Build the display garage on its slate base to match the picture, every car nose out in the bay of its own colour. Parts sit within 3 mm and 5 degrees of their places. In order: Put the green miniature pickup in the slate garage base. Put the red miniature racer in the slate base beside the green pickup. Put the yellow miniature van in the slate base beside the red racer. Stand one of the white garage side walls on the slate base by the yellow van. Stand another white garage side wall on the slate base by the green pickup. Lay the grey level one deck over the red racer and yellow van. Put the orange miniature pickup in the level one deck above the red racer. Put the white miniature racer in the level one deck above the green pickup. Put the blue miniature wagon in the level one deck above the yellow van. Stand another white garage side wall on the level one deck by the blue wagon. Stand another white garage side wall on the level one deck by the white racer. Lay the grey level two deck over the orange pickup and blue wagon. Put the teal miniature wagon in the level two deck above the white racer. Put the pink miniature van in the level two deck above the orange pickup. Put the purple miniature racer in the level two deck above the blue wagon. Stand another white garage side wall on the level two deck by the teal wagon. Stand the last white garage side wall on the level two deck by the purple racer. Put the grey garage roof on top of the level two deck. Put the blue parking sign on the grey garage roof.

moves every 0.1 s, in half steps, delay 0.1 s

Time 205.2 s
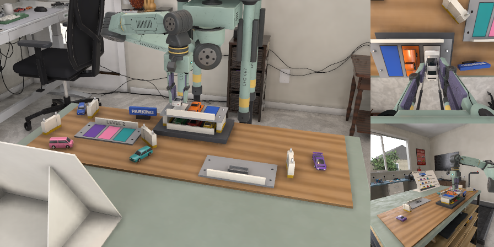C526 R497630564500600500404500529029e438587629

R500524500
R500522500
R500518500
R500510500
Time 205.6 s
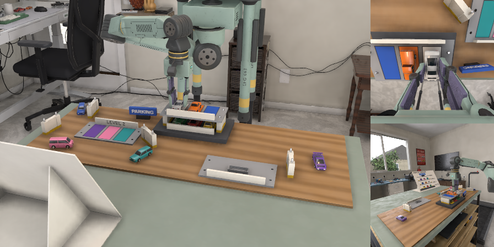C526 R496634563500600500404500529029e437589629

hold
R500500500500500500510
hold
hold
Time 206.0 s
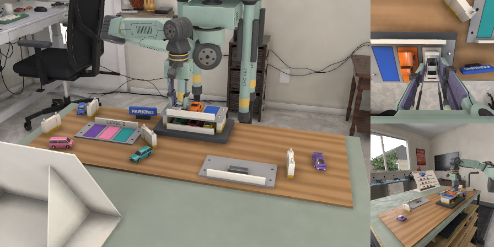C526 R497635563500600500404500529032e437590629

hold
hold
hold
R500486500
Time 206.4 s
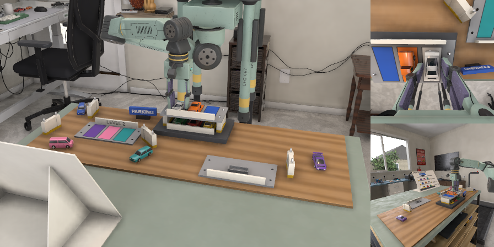C526 R497635563500600500404500529040e437590629

R500470500
R500462500
R498462501500500500508
R487474506500498500500
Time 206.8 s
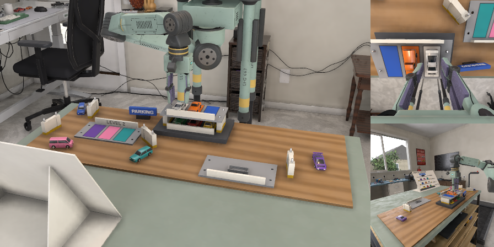C526 R496628563500600500404500529040e438586629

R472486510500496500500
R446496522500494500500e501496563
R423498529500490500500e504496588
R401500539500486500500e510496607
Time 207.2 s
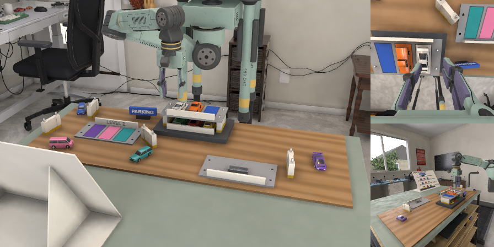C526 R486626567500600500403500524048e438586641

R388500543500484500500e517498608
R380502546500484500500e524500603
R380502546501486502500e529492590
R377504548501484502500e528500577
